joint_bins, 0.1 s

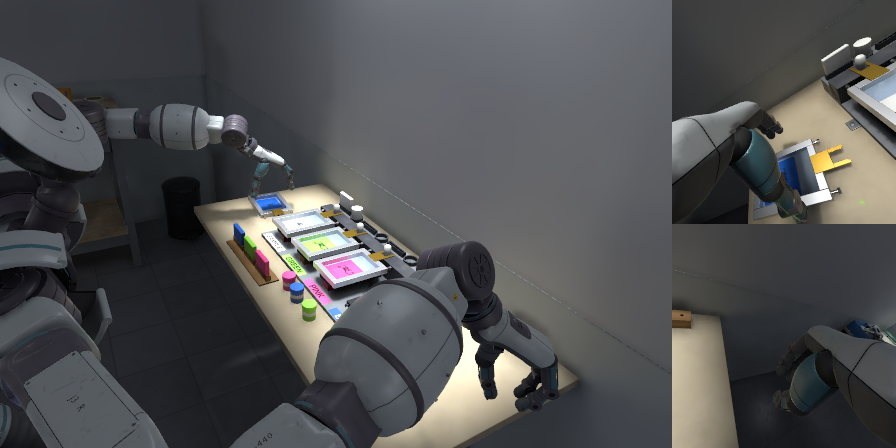R joints 142 79 -97 100 62 -84 64, 724 -615 1035, 0 0 -100, 72 -70 0, 26, tips 21 35 153, 34 81 154, 9 81 154. L joints 145 71 -114 98 75 -53 36, 799 486 943, 2 0 -100, -100 -6 -2, 119, tips 22 14 152, 29 -130 153, 6 -130 155. Torso joints 336. Base. Camera 189 -933 1616, 47 75 -46, 86 -51 4

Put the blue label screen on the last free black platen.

128 128 128 128 128 128 128 56 128 128 128 128 128 128 128 128 128 127 128 126 124 137 133 114 255 128 128 128 128 128 128 128 128 128 127 128 128 128
